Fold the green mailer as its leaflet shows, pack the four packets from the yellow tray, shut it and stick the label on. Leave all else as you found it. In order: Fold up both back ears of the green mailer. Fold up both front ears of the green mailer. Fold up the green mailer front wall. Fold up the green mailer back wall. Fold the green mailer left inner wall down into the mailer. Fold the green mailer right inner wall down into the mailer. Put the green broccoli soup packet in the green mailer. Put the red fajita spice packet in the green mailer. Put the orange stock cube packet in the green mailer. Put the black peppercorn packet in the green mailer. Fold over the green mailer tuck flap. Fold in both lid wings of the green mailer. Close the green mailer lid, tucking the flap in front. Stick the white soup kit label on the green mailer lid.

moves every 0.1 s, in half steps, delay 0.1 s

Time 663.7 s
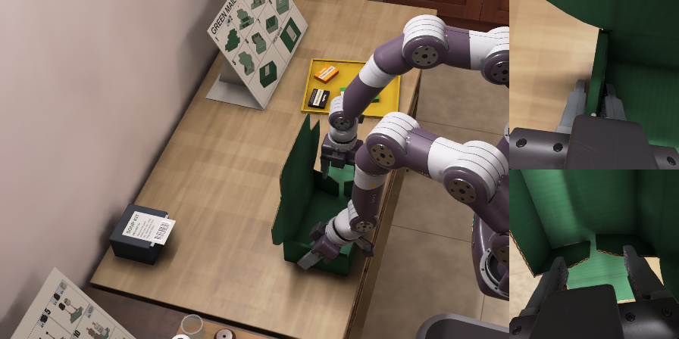C548 R533849553499600500406499534072e573737545 L506865499443582505534518592023e551749488

hold
hold
hold
hold
R504516495 L498516501500500507506
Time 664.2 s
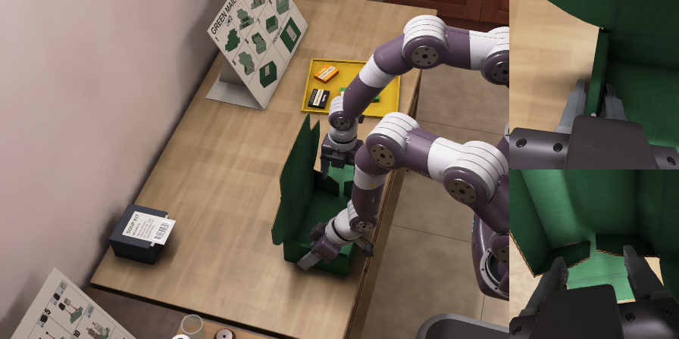C548 R533849553499600500406499534072e573737545 L506865499443582505534518592023e551749488

R504508492499502498500 L498512501
R504482495499506498500
R508456504499514498500 L497512499499502506506
R509450528497536499500
R518472548496560498500
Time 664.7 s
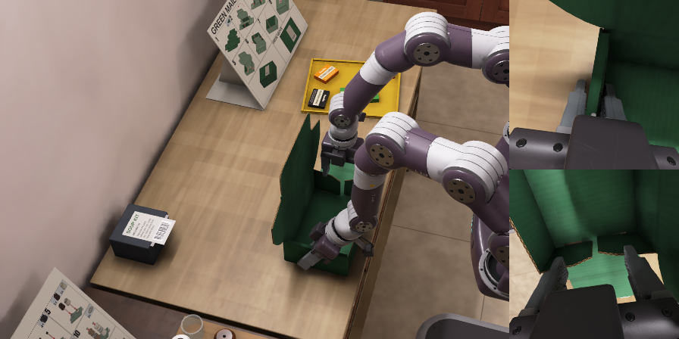C548 R533845553500600500408500539073e575734545 L506865499443582505534518593022e551749487

R520490559496574498500
R521496561496576498500
R521498561498576497500
R521498558498576497500
R521502558498576497500
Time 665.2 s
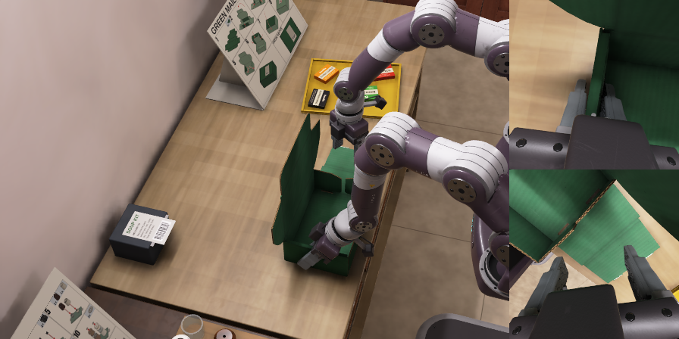C548 R539840568500600496448503585073e579731555 L506865499443582505534518593022e551749487

R521512561496574498500
R524536566496574498500
R525556567499572498500
R522562559499560498500
R518554546499546498500 L497512499
